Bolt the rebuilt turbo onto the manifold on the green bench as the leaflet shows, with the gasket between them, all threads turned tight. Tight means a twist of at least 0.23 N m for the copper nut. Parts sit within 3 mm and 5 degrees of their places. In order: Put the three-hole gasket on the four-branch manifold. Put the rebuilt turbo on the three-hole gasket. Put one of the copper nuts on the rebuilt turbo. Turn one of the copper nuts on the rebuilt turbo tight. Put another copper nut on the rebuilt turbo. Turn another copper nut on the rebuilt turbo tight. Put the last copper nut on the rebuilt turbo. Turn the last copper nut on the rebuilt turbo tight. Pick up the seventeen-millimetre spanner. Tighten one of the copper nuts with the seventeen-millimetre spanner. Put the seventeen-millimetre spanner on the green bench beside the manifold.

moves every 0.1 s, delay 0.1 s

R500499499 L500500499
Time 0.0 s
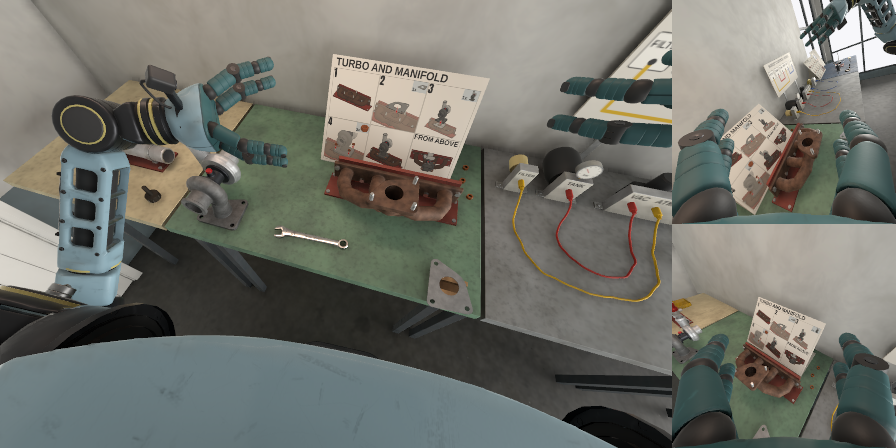C560 R577539316472535589594494532112t519434631i519566631m481566631r481434631e620579227 L476558331597508522517540410112t519566631i519434631m481434631r481566631e403602263 E511559

E490498
E464495
L499499499 E431490
R499500498 E401486
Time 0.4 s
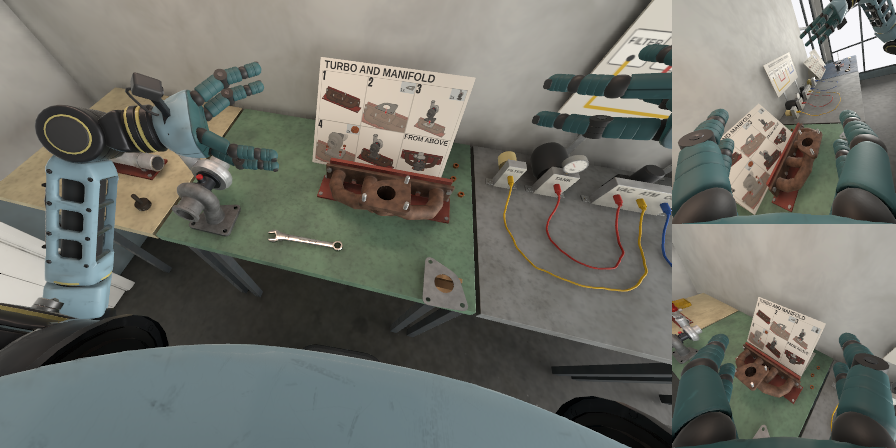C559 R567540324461535585590494543112t519434631i519566631m481566631r481434631e620579241 L464558328594508534528540413112t519566631i519434631m481434631r481566631e400602251 E505558

E387483
E393484
E419488
hold
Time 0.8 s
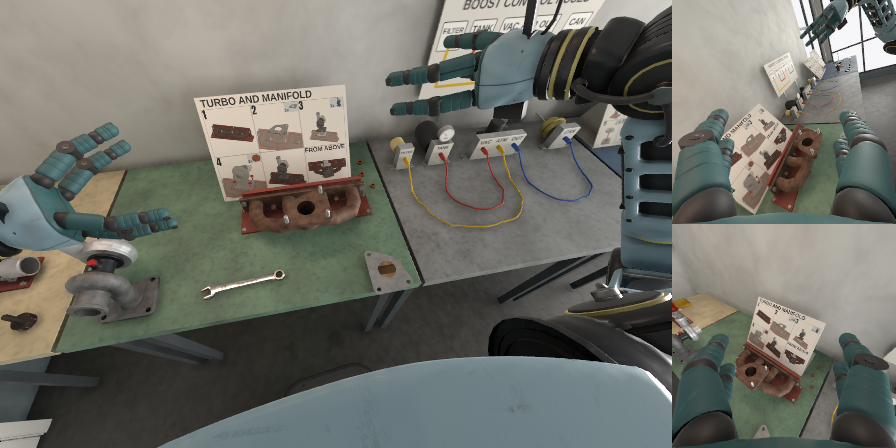C555 R521541343429535560563494578112t519434631i519566631m481566631r481434631e604581291 L427559302570508571563540433112t519566631i519434631m481434631r481566631e401603205 E479555

hold
hold
hold
hold
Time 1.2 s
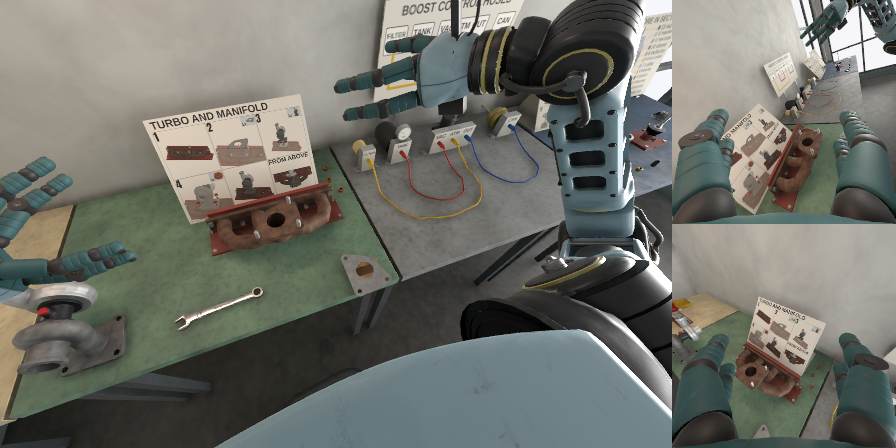C554 R513541344424535555557494582112t519434631i519566631m481566631r481434631e600581298 L422560296565508576568540438112t519566631i519434631m481434631r481566631e404603198 E475554

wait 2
R499507500497501499500t500503501i500495502m500495502r500505502
R496517501492501498500t500514504i500478505m500478505r500522505
R493535502485503495500t500506502i500491503m500491503r500509503
R490551502478505493500t500516503i500474503m500474503r500526503
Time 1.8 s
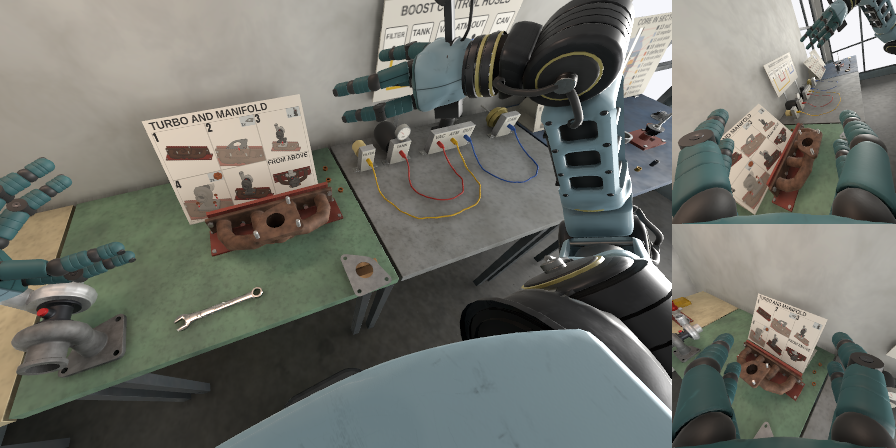C554 R512546345426541553558499582094t519443634i519553635m481553635r481447635e600580298 L422560296565508576568540438112t519566631i519434631m481434631r481566631e404603198 E475554

R490564499474506490500t500500499i500500499m500500499r500500499
R491570496472508488500t500510500i500485500m500485500r500515500
R494573492471509486500t500488496i500519495m500519495r500481495
R497574488472510485500e502486507
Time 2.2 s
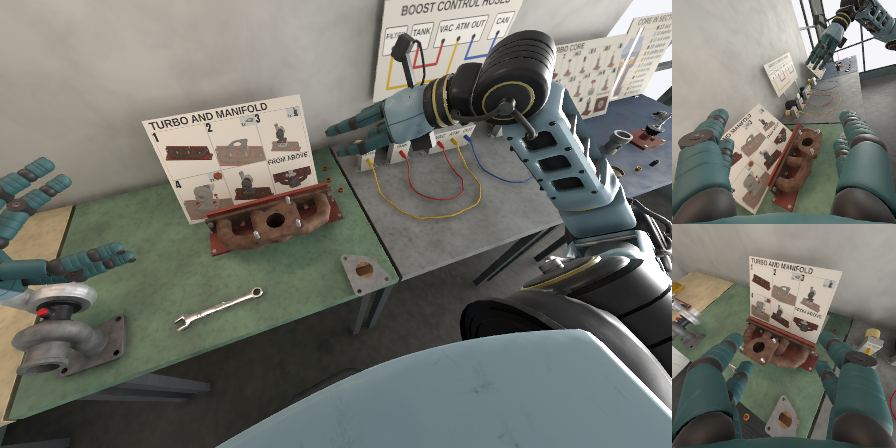C554 R508568344436564543565515574081t519448634i519545635m481545635r481455635e602576298 L422560296565508576568540438112t519566631i519434631m481434631r481566631e404603198 E475554

R500573483473510484500i500518496m500518496r500482496e498492508
R503573479474511483500e494501508
R506571476475512481500e490508509
R510569472477512480500e487514507
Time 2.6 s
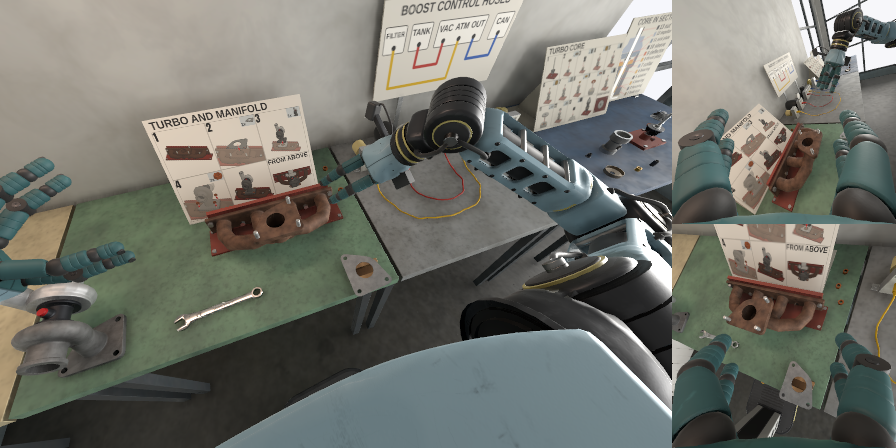C554 R509593338454585527577523560109t519437631i519563632m481563632r481437632e601575300 L422559296565508576568540438112t519566631i519434631m481434631r481566631e404603198 E475554

R514567468479512478500
R517565465480512477500
R520560464482512476500
R522554464484511476500
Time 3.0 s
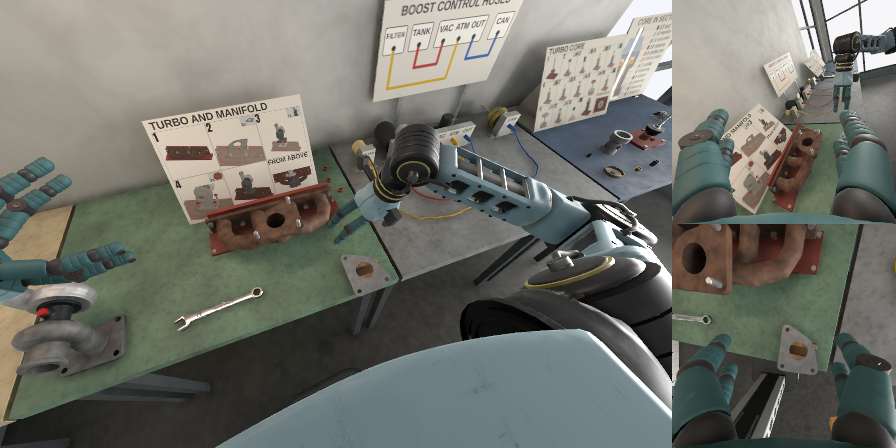C554 R515615328479597511589514543110t519437631i519563631m481563631r481437631e597581301 L422560296565508576568540438112t519566631i519434631m481434631r481566631e404603198 E475554

R520542470489508480500
R516530477492506485500
R509516486
hold
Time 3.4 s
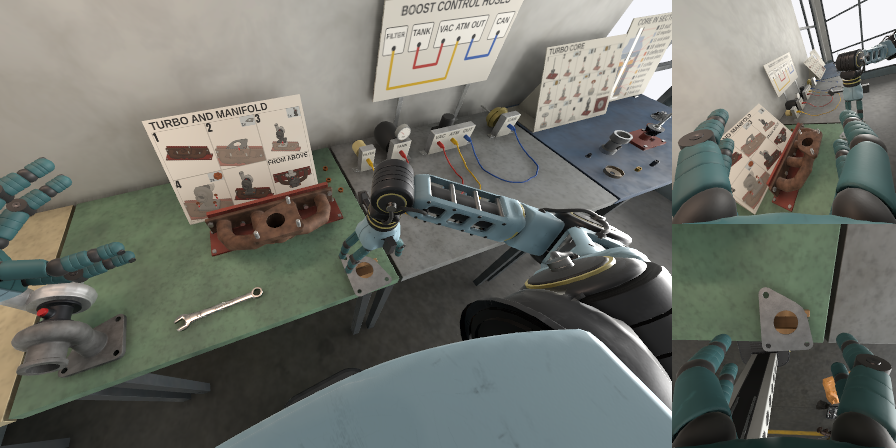C554 R521627319499600501594501535110t519437631i519563631m481563631r481437631e595585301 L422560296565508576568540438112t519566631i519434631m481434631r481566631e404603198 E475554

R502502497
R501500499500500499500
R501500499
hold
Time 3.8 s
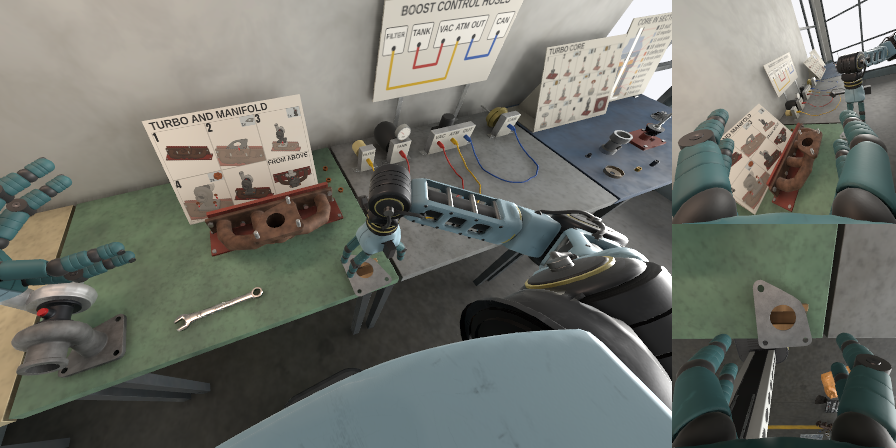C554 R521628319500600500594500535110t519437631i519563631m481563631r481437631e594585301 L422560296565508576568540438112t519566631i519434631m481434631r481566631e404603198 E475554

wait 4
R501499498
hold
hold
hold
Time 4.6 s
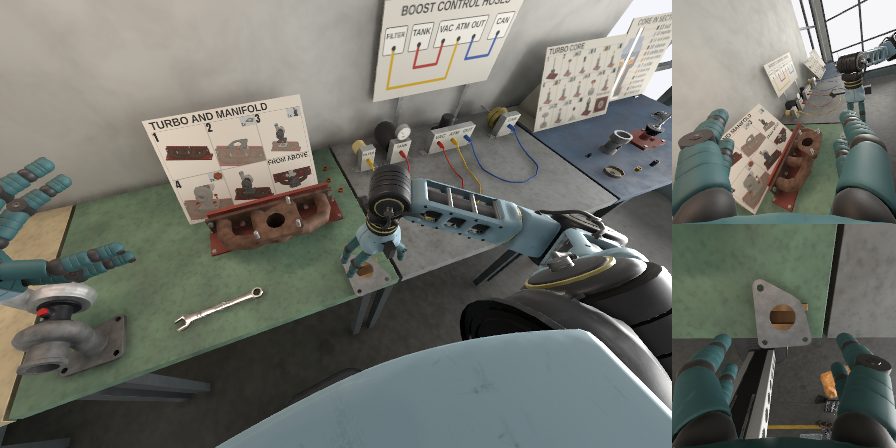C554 R521628319500600500594500535110t519437631i519563631m481563631r481437631e594585301 L422560296565508576568540438112t519566631i519434631m481434631r481566631e404603198 E475554

hold
R500506499
R500513500
R500527500
R500538500
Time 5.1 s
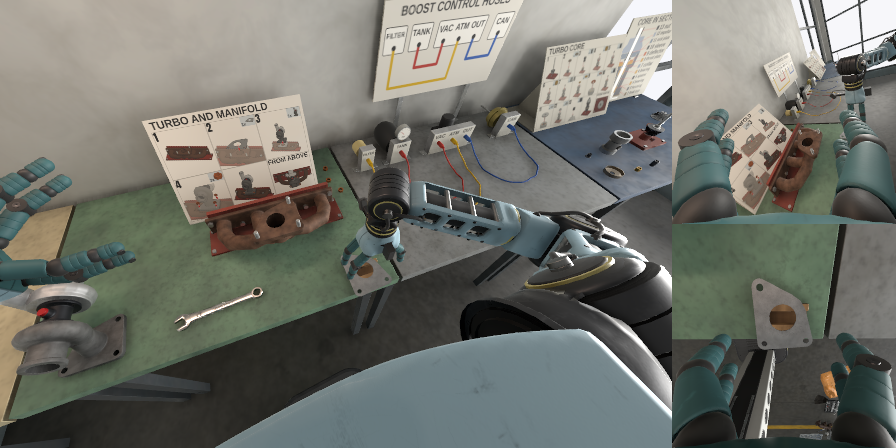C554 R521631319500600500594500535110t519437631i519563631m481563631r481437631e594586300 L422560296565508576568540438112t519566631i519434631m481434631r481566631e404603198 E475554

R500544500
R500544500
R501538500
R501531499
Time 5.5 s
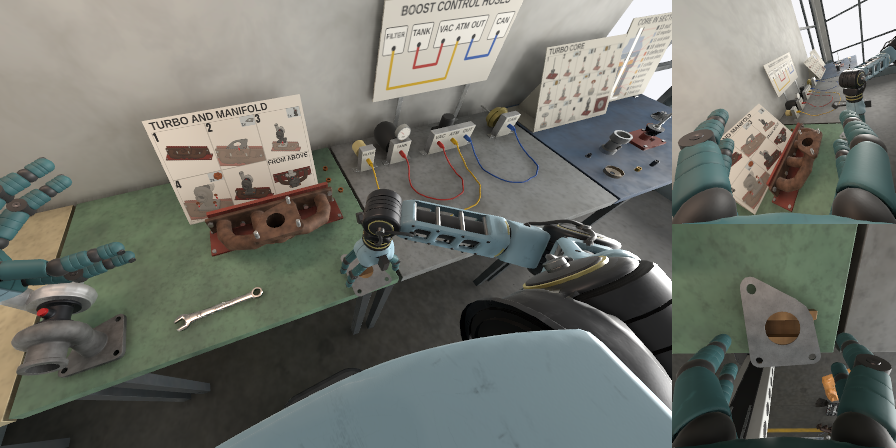C554 R521645319501600500594500535110t519437631i519563631m481563631r481437631e594589298 L422560296565508576568540438112t519566631i519434631m481434631r481566631e404603198 E475554

R501521499
R500514498500501501500
R500507499
hold
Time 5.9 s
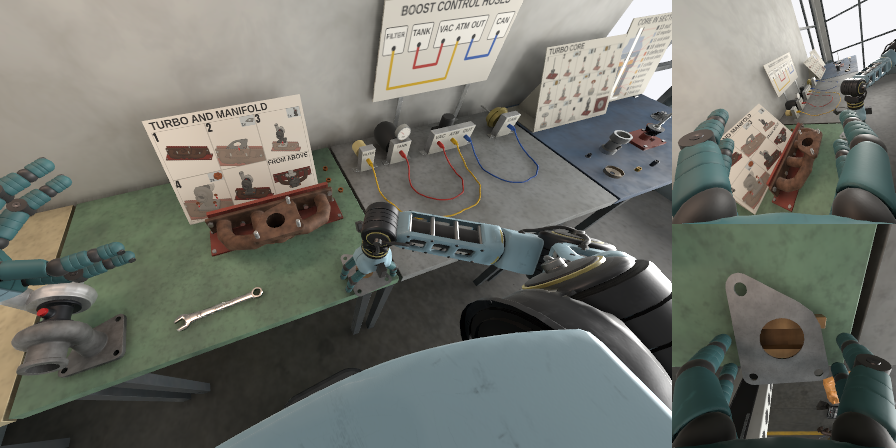C554 R521651319500600500594500534110t519437631i519563631m481563631r481437631e594590296 L422560296565508576568540438112t519566631i519434631m481434631r481566631e404603198 E475554

hold
hold
Rt500507501i500495500m500495500r500505500
Rt500513501i500489500m500489500r500511500
Rt500512500i500489500m500489500r500511500
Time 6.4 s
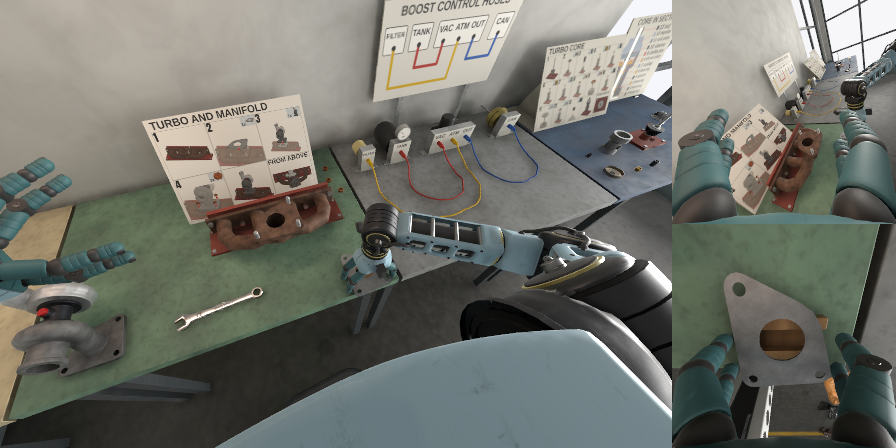C554 R521652319500600500594500534099t519443632i519558632m481559631r481442632e594590296 L422560296565508576568540438112t519566631i519434631m481434631r481566631e404603198 E475554

Rt500497500i500490500m500502500r500500499
Rt500501500i500495501m500490502r500509502
Rt500510501i500486502m500480503r500519503
Rt500518501i500478501m500471502r500528502
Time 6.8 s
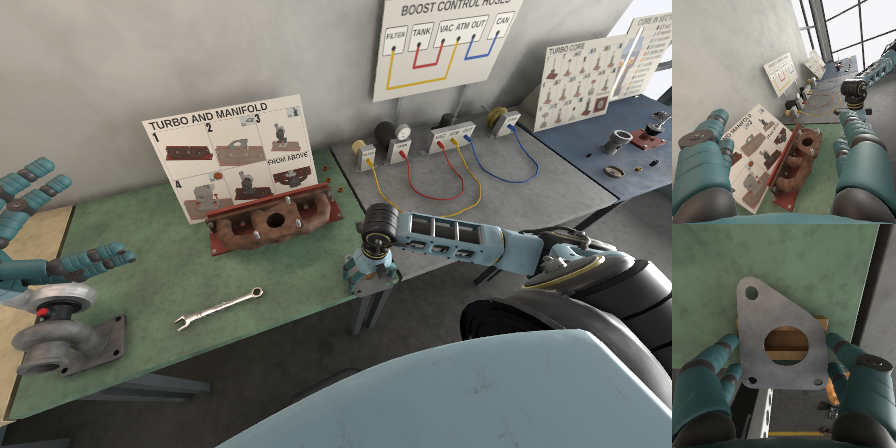C554 R521652319500600500594500534086t519448632i519550632m481556632r481444631e594590296 L422560296565508576568540438112t519566631i519434631m481434631r481566631e404603198 E475554

Rm500472502r500528502
R501500499t500513501i500479501
hold
hold
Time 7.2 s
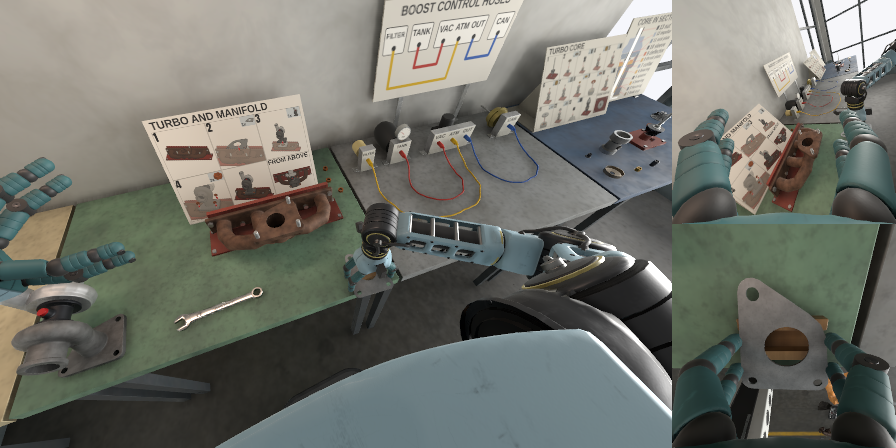C554 R521652319500600500594500534084t519449632i519549633m481556632r481445632e594590296 L422560296565508576568540438112t519566631i519434631m481434631r481566631e404603198 E475554

R501498499
R500496499e499502498
R500490500
R500483499
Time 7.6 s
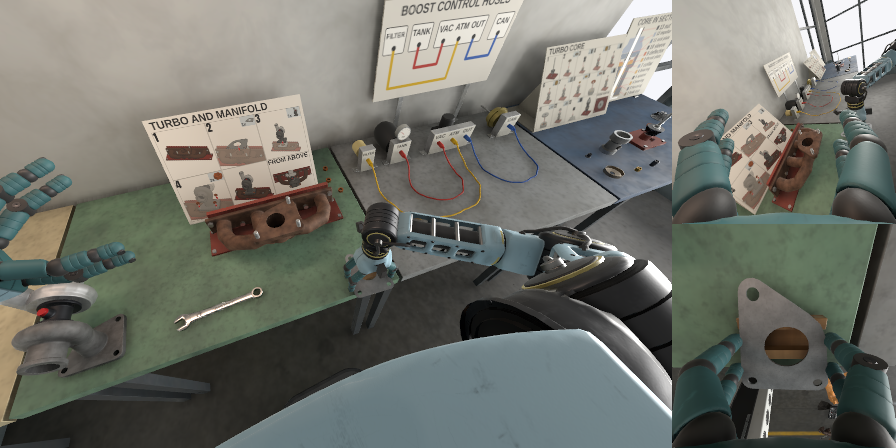C554 R521651319500600500594500534084t519449632i519549633m481556632r481445632e594591296 L422560296565508576568540438112t519566631i519434631m481434631r481566631e404603198 E475554

R501475499
R501470499
R501472499
R500479499
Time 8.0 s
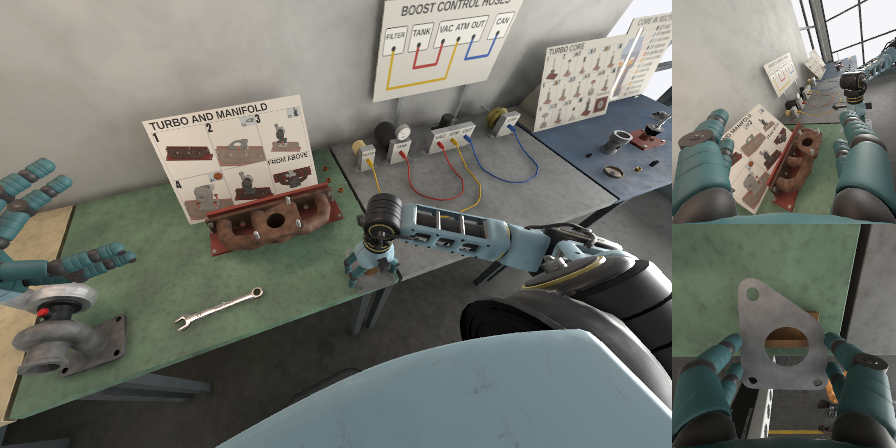C554 R521642319499600500594500534084t519449632i519549633m481556632r481445632e595588297 L422560296565508576568540438112t519566631i519434631m481434631r481566631e404603198 E475554

R500488500
hold
hold
hold
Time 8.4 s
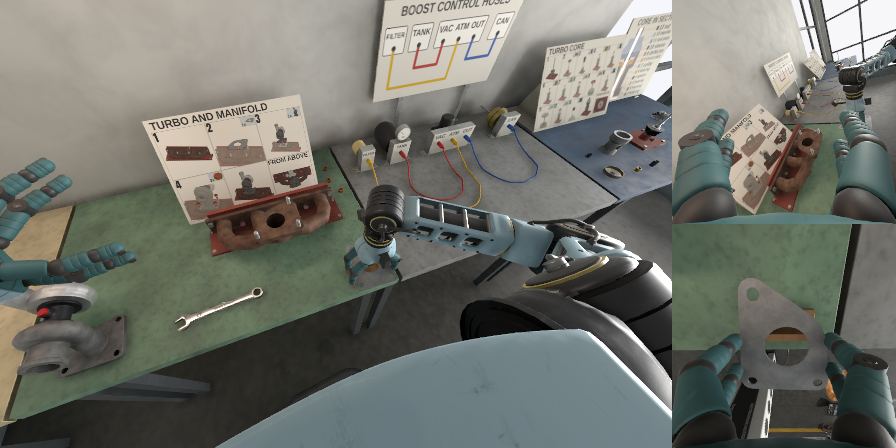C554 R521639319500600500594500534084t519449632i519549633m481556632r481445632e594588298 L422560296565508576568540438112t519566631i519434631m481434631r481566631e404603198 E475554

hold
R500493499500498500500
R499484499500495500500
R494468500500488500500
R487456502500481500500
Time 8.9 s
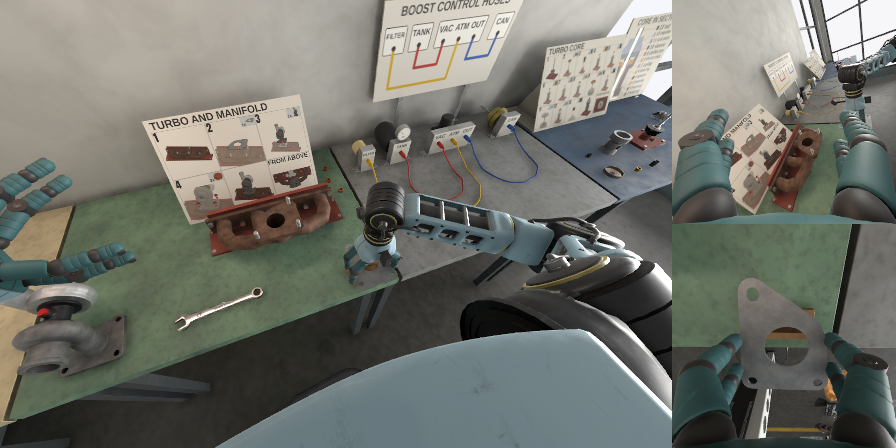C554 R520635319500600500592500539084t519449632i519549633m481556632r481445632e594587300 L422560296565508576568540438112t519566631i519434631m481434631r481566631e404603198 E475554

R476448505500472500500e474490533
R466448507500465499500e465483543
R457454509500459499500e457475548
R452461511500457500500e452471545
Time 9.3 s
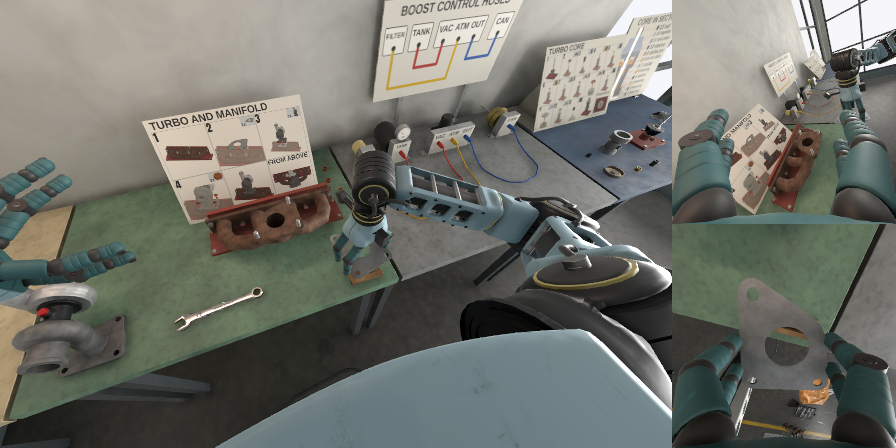C554 R511619321500600500573500568084t519449632i519549633m481556632r481445632e584583311 L422560296565508576568540438112t519566631i519434631m481434631r481566631e404603198 E475554

R449468514500456500500e451468540
R447474515500456500500e450464535
R445479517500456501500e450461530
R444484519500456501500e449464523
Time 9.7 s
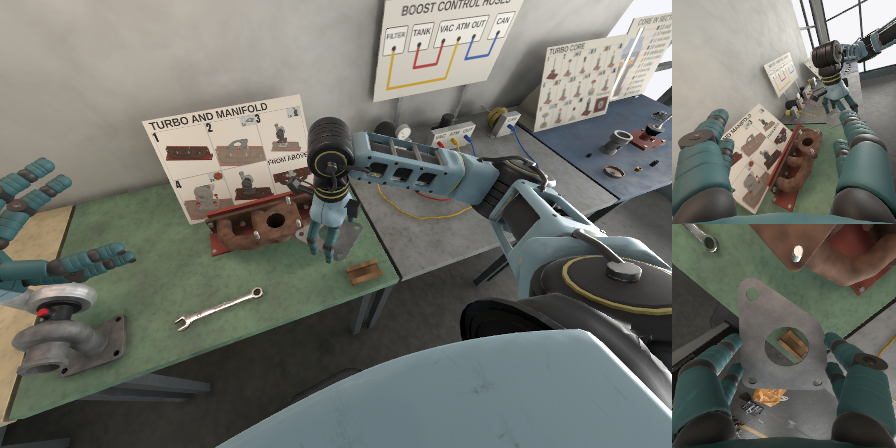C554 R494610326501600499531500595084t519449632i519549633m481556632r481445632e567572324 L422560296565508576568540438112t519566631i519434631m481434631r481566631e404603198 E475554

R444487522501456501500e448472516
R445490525501456501500
R447493529501458501500
R452495532500462501500
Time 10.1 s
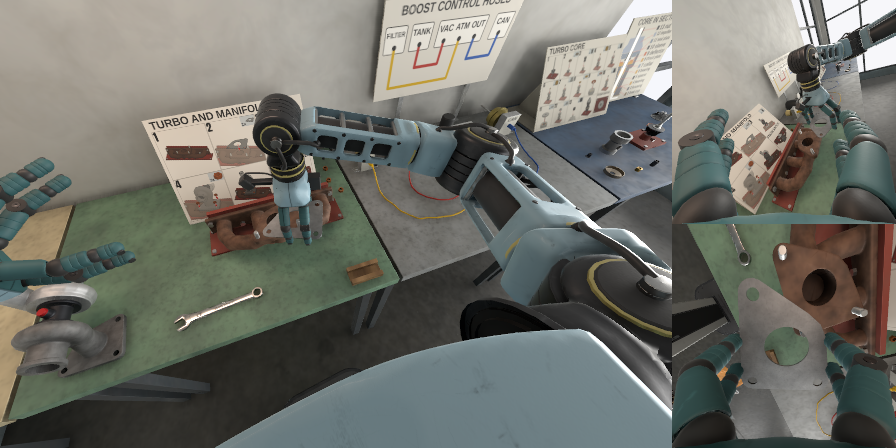C554 R475606334502600500482501598084t519449632i519549633m481556632r481445632e550563328 L422559296565508576568540438112t519566631i519434631m481434631r481566631e404603198 E475554

R464497529500470502500
R477499523501479502500
R489500514
hold
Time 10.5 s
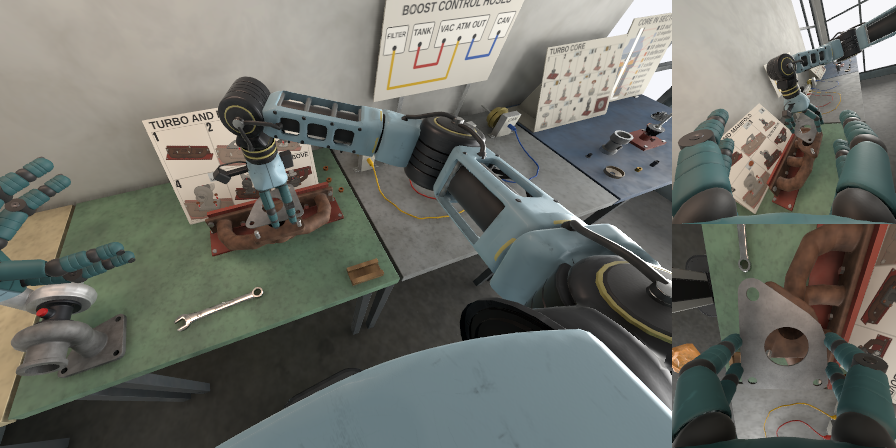C554 R466606342501600499455501589084t519449632i519549633m481556632r481445632e540560327 L422559296565508576568540438112t519566631i519434631m481434631r481566631e404603198 E475554

hold
hold
hold
R501502499500500500500
R501506499
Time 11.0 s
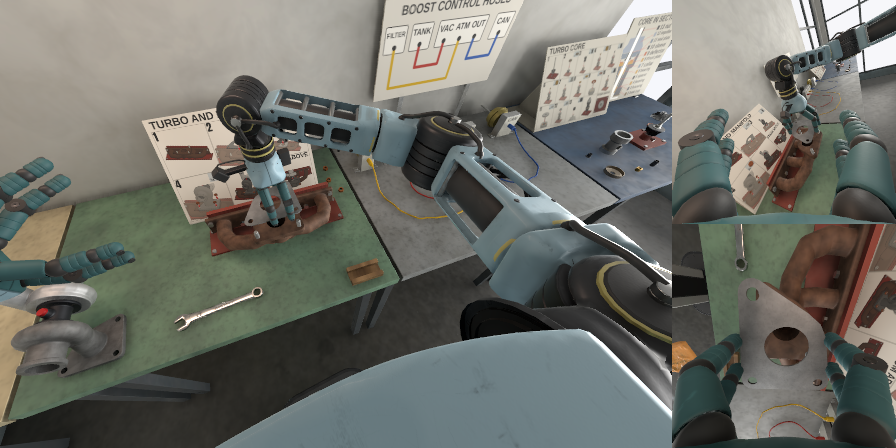C554 R465606343500600500454500589084t519449632i519549633m481556632r481445632e539560327 L422559296565508576568540438112t519566631i519434631m481434631r481566631e404603198 E475554

R501513499
R501520499
R501523500
R501523500
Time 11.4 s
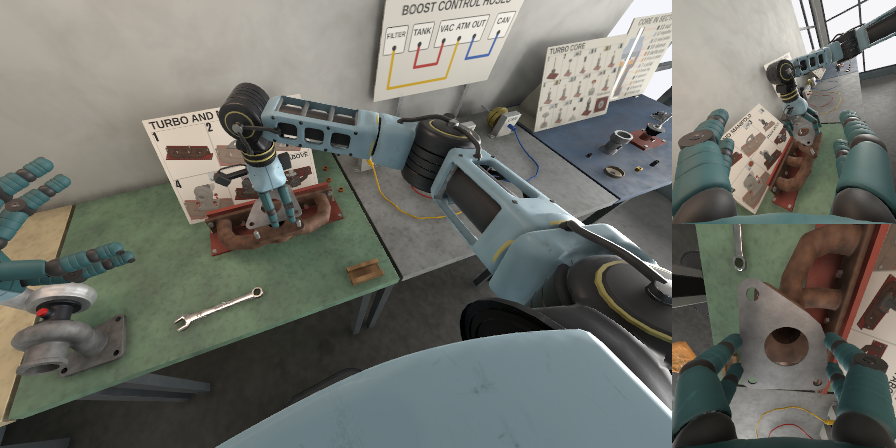C554 R465610343500600500454500589084t519449632i519549633m481556632r481445632e539563327 L422559296565508576568540438112t519566631i519434631m481434631r481566631e404603198 E475554

R501518500
R501515499
R502512499
R502511499
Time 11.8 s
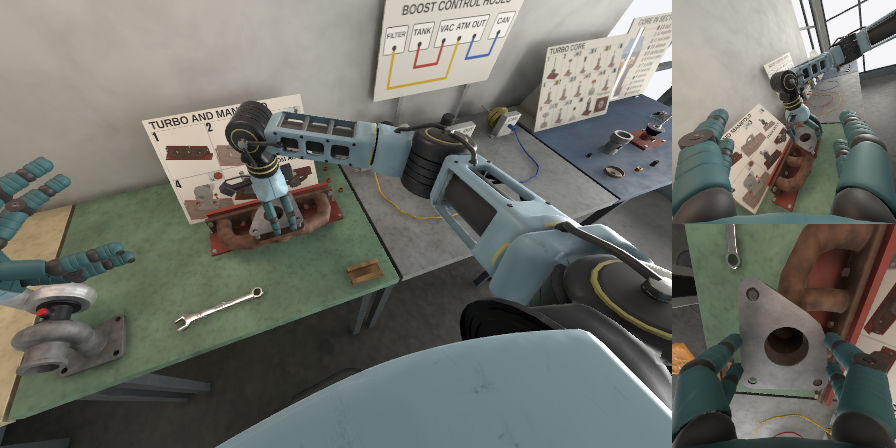C554 R465617343500600500454500589084t519449632i519549633m481556632r481445632e539565326 L422559296565508576568540438112t519566631i519434631m481434631r481566631e404603198 E475554

R501510499
R501510499
R501508499
R501505499
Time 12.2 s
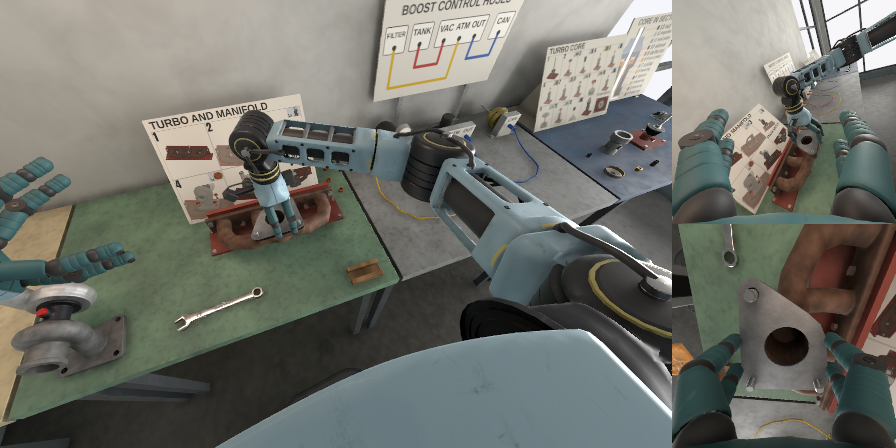C554 R465620343500600500454500589084t519449632i519549633m481556632r481445632e539566326 L422559296565508576568540438112t519566631i519434631m481434631r481566631e404603198 E475554

hold
R501501499
hold
hold
R502501500499500500500t500507501i500490501m500486502r500513502
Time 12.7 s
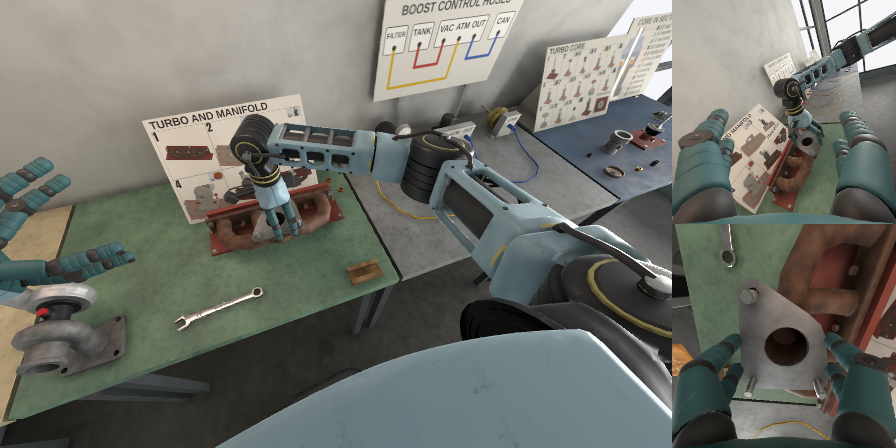C554 R465621343500600500454500589084t519449632i519549633m481556632r481445632e539567326 L422559296565508576568540438112t519566631i519434631m481434631r481566631e404603198 E475554

Rt500499500i500501500m500501500r500500501
Rt500498500i500502500m500502500r500498500
Rt500496500i500504500m500504500r500496500
R501499499t500489500i500510500m500507500r500492500
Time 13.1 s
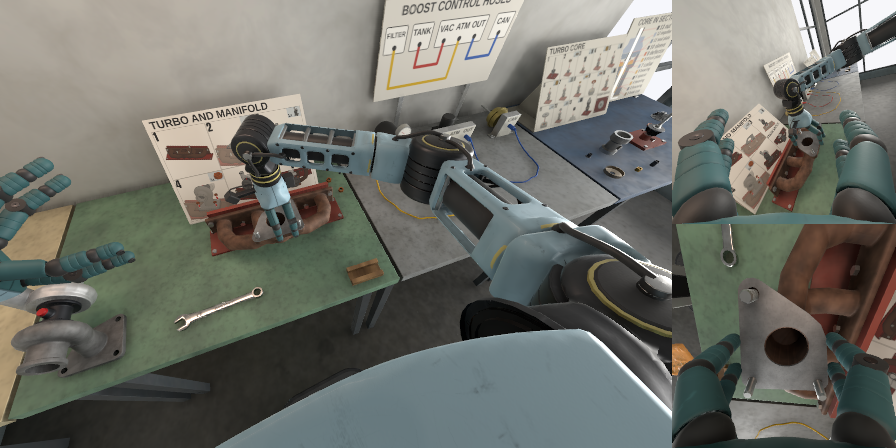C554 R465622343500600499454501589089t519446632i519552633m481559632r481442632e539567326 L422559296565508576568540438112t519566631i519434631m481434631r481566631e404603198 E475554

R501499499i500510500m500507500r500492500
Ri500508498m500503499r500497499
Rt500498499
Ri500503499
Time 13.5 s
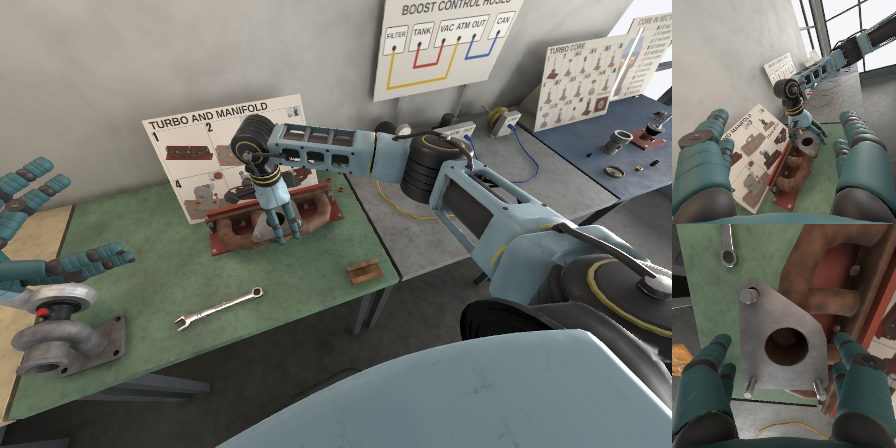C554 R465622343500600499454501589109t519437632i519562632m481564631r481436631e539567326 L422559296565508576568540438112t519566631i519434631m481434631r481566631e404603198 E475554

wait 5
R502499500
hold
hold
hold
E502500
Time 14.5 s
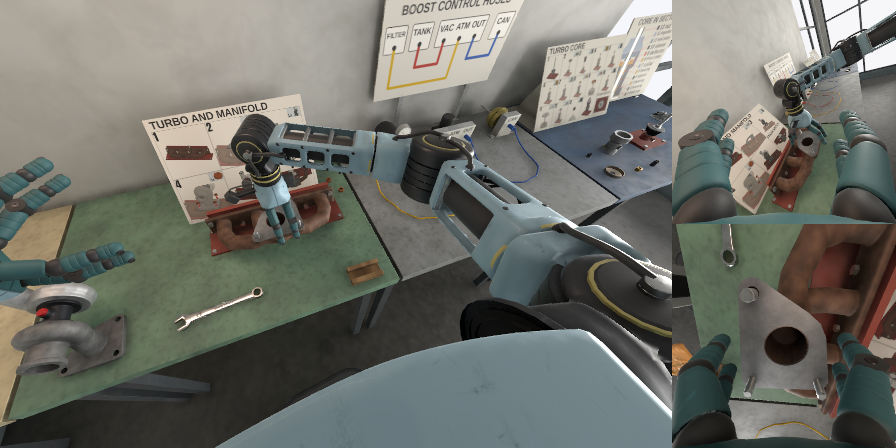C554 R465622343500600499454501589112t519436631i519564631m481564631r481436631e539567326 L422559296565508576568540438112t519566631i519434631m481434631r481566631e404603198 E475554

E519500
E548500
E582500
E607500
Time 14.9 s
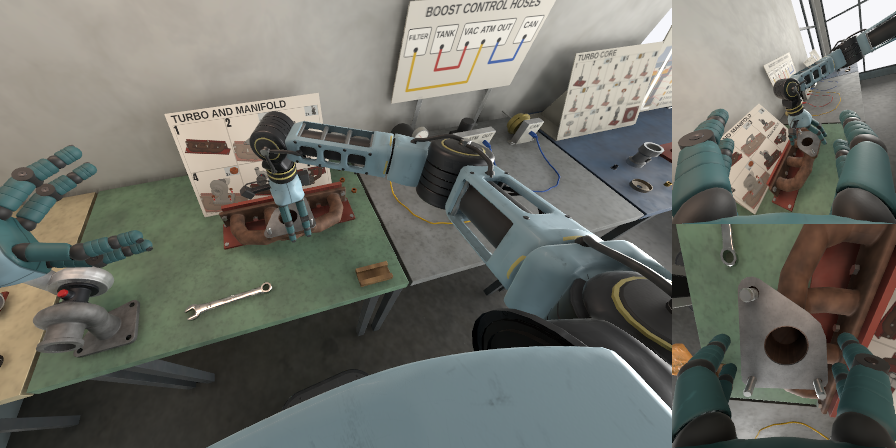C554 R483622347500600499469501595112t519436631i519564631m481564631r481436631e554567319 L433559307576508565557540428112t519566631i519434631m481434631r481566631e400603213 E484554

E613500
E599500
E567500
hold
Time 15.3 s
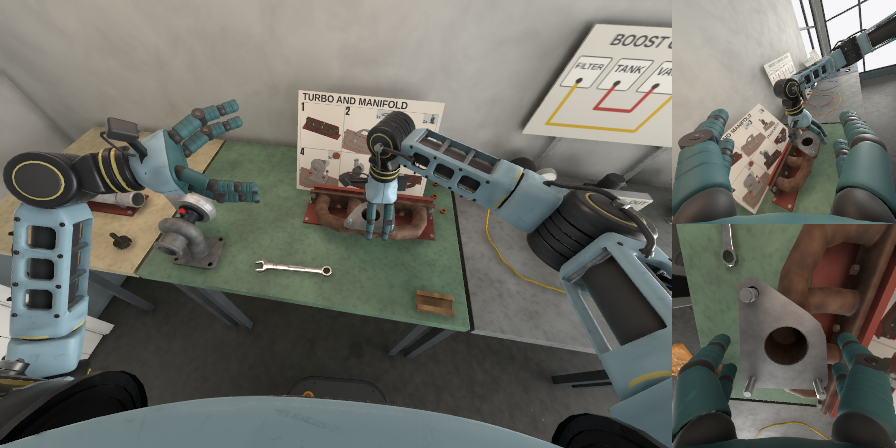C554 R532622344500600499511501599112t519436631i519564631m481564631r481436631e585567288 L471559328596508527522540411112t519566631i519434631m481434631r481566631e402603256 E509554

hold
hold
hold
hold
hold
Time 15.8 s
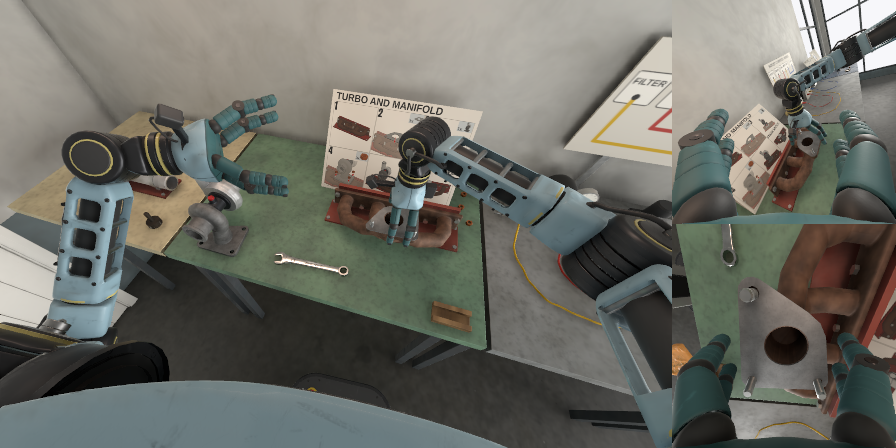C554 R538622342500600499516501599112t519436631i519564631m481564631r481436631e588567284 L476559330597508522517540410112t519566631i519434631m481434631r481566631e403603261 E511554

R501496498 L496503497503500504500
R501491498 L489507495506501509500
R501478498 L478515494513503518500
R501464499501500500500 L468522494518505525500
R508451499505500499500 L461528497522508532500
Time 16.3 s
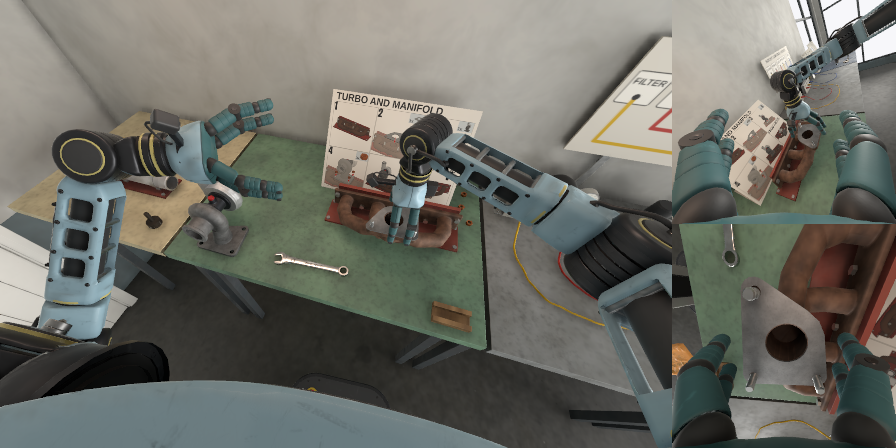C554 R538618342500600499516501599112t519436631i519564631m481564631r481436631e588564284 L471563329596518522511549414112t519566631i519434631m481434631r481566631e399601260 E511554

R519446500510500497500 L457531501523511535500
R538453500516500496500 L456532507524515537500
R555466502520500494500 L457533512523517538500
R567480502523500494500 L458532517522520538500
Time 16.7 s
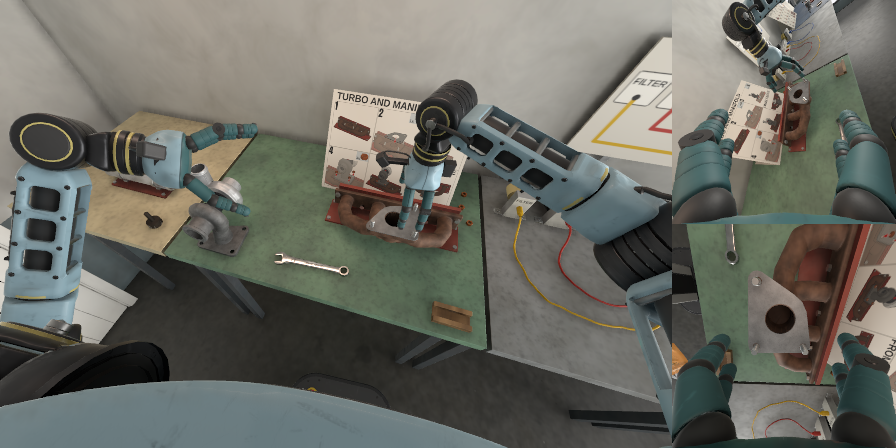C554 R545602343503599512516488598112t519436631i519564631m481564631r481436631e599558280 L457574330586547519479568430112t519566631i519434631m481434631r481566631e393594261 E511554

R573490503524500494500 L460533521520522538500
R574498503524500494500 L460533524518524537500
R574504503523500493500 L459534526516526537500
R570512503523500493500 L459534527514528536500
